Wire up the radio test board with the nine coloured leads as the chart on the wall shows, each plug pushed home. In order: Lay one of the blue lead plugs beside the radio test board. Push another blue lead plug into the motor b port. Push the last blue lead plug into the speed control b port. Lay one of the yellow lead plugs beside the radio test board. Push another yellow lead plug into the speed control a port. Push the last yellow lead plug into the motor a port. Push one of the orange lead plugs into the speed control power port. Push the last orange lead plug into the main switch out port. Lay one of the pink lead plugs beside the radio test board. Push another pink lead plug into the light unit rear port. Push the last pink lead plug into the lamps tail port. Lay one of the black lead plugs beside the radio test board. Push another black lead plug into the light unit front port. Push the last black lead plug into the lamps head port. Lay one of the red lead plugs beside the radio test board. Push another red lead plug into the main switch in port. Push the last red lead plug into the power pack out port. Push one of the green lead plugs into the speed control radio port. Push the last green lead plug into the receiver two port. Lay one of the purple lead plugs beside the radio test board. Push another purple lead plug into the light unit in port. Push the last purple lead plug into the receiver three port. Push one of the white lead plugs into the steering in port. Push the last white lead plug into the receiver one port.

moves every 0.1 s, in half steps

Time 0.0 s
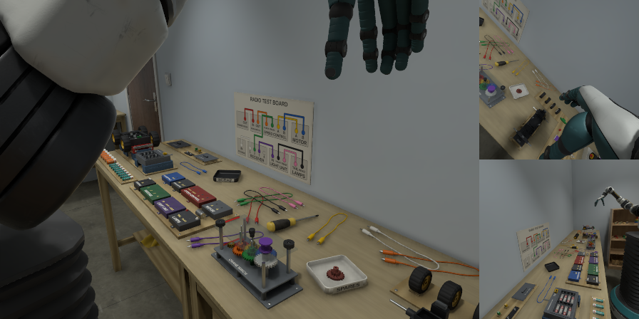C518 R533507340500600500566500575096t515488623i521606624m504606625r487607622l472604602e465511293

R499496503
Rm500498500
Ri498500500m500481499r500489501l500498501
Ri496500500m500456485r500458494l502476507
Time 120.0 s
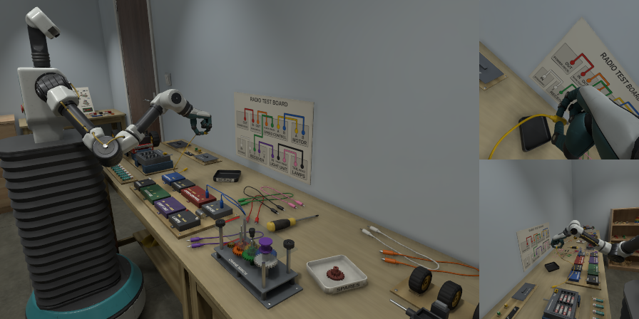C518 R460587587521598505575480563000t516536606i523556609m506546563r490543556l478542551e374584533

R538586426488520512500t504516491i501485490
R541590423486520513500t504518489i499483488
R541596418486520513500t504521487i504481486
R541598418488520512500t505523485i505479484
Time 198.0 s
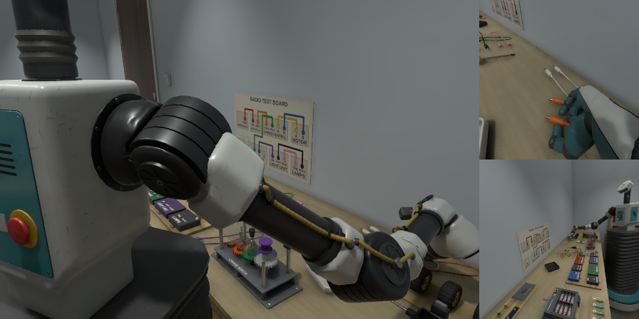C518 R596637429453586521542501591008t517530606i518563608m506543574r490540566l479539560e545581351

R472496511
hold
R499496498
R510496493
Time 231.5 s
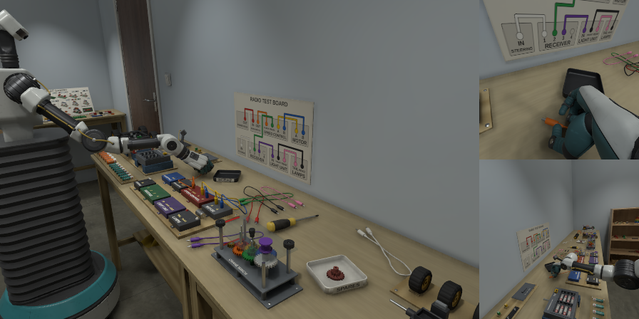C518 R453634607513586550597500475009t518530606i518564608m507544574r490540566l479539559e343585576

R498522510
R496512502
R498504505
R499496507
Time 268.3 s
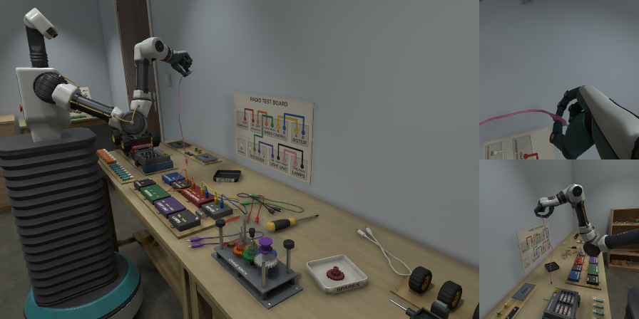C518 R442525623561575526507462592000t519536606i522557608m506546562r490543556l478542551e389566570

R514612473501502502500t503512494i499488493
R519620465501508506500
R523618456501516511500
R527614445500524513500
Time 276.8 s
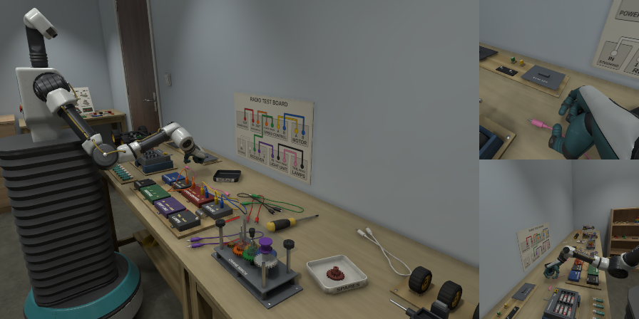C518 R437626619466586539576500565008t518531607i518563608m506543574r490540566l479539560e362596552

R471530532497504499500
R464540537
R469536533499504498500
R481530520
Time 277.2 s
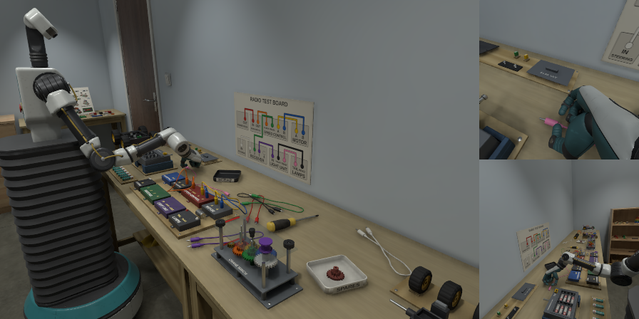C518 R431634626468586539577500563008t518531607i518563608m506543574r490540566l479539560e356601557

R491522509
R495512503
R494504505
hold
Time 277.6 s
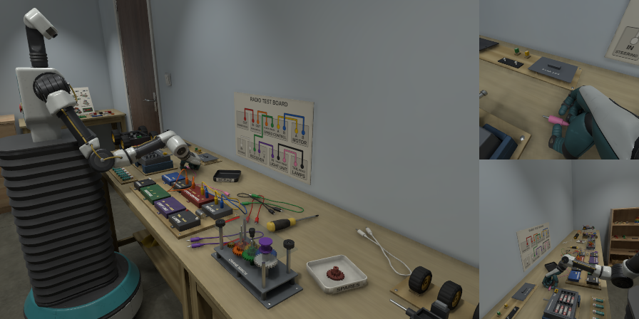C518 R430637627468586539577500563008t518531607i518563608m506543574r490540566l479539560e354602559

hold
hold
R497500499t500505500i500495500
R497504499
Ri501495500
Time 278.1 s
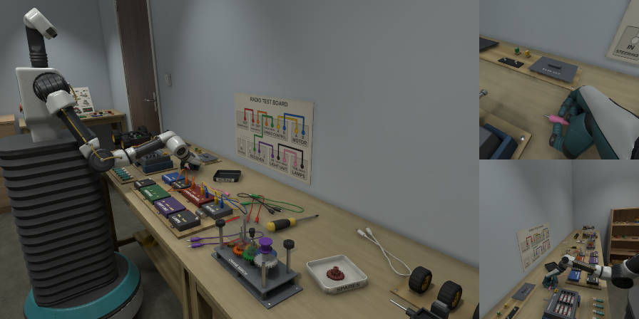C518 R430638627468586539577500563003t518534607i518560608m506543574r490540566l479539560e354602559

R498500501i501495500
Rt500502498i501495498m500500499r500500499l500500499
Rt501513492i502486491m500500497r500500497l500500497
Rt502521486i504480485l501500497
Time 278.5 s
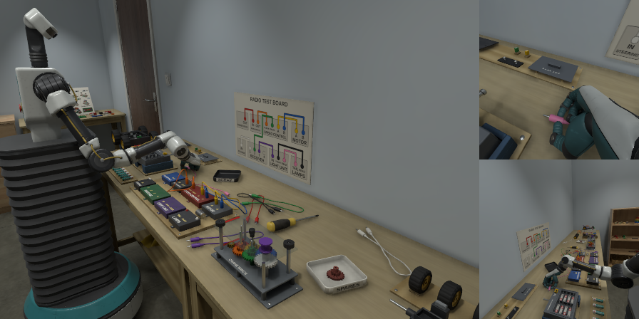C518 R430638627468586539577500563000t518535606i520557607m506543573r490540565l478539559e354602560

R496498502t502522486i503479485m500500497r500500497l501501497
Rt503523485m500500497r500500497l501501497
Ri504478484m500500497r500500497
R498496501m500500497r500500497l500500498
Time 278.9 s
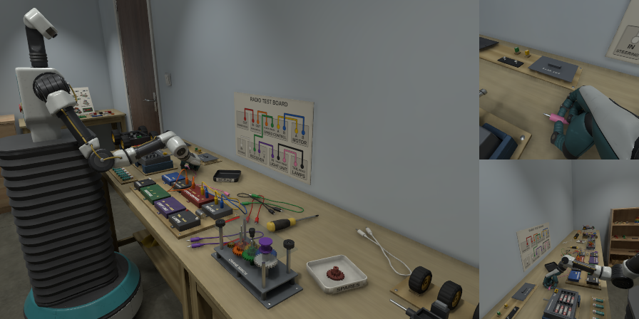C518 R430638627468586539577500563000t517536605i519556607m506543569r490540561l479540555e354602560

R498492501m500500497r500500497l500500498
R498484501
R496476502t503519487i504481487m500500497r500501497l500501498
R496466502500500500500t502515491i503485490m500500497l500501498
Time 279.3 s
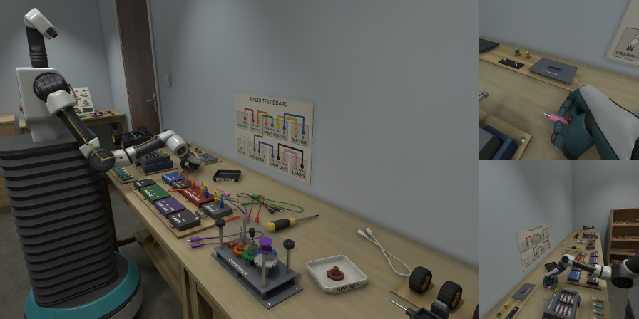C518 R430636627468586539577500563000t517536606i519556607m506543566r490540558l479540553e354602559

R497460499t501511494i502489493m500500497r500501497l500501498
R498470501t501510494i502489494m500501498r500501498
R498486501l500501499
Rm500501499r499502500
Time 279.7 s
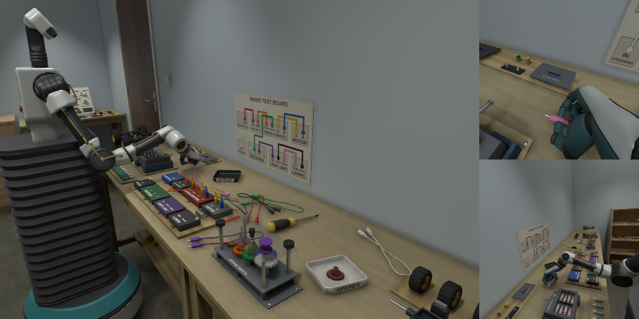C518 R430631627468586539577500563000t517535606i519556607m506544563r490542555l478542551e355601558

hold
hold
R497464499506502499500
R497430499512504497500
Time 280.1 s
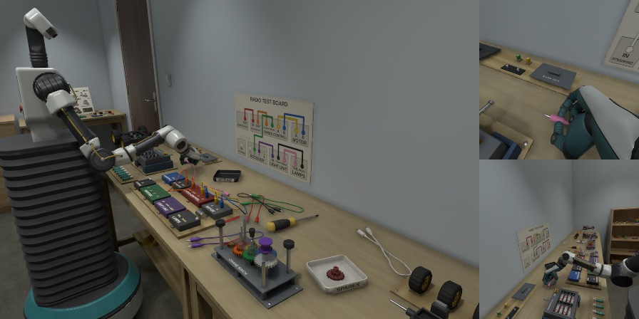C518 R430629627468586540578499563000t517535606i519556607m506545562r490543556l478542550e355601557

R496398497517506494500
R496382497520506495500
R496366497522504496500
R497362499523502498500t502512494i502489493m500500501
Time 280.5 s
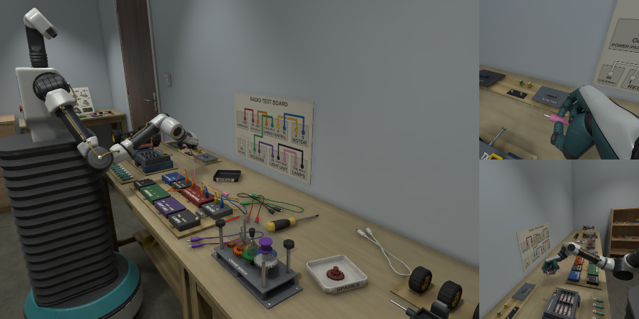C518 R430607627473581552580489559000t517535606i519556607m506545562r490543556l478542550e359597547

R497362499521502499500
R497360499521500497500t502515492i502486491
R497360499521500497500t502511494i499490494m500501500
R497364499520498499500
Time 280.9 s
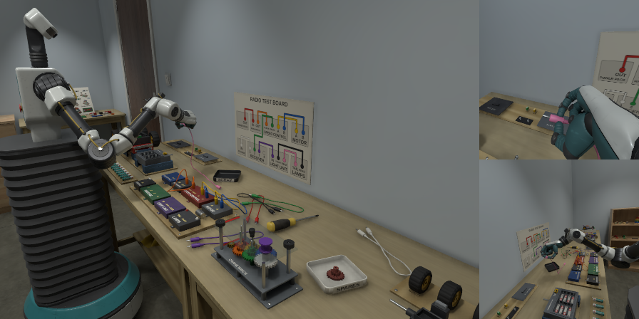C518 R430580627475573563580479556000t516535606i520556607m506545563r490543556l478542550e367587537

R498362501518496500500
R498362501516494501500
R498362501513494500500
R498362501512496501500
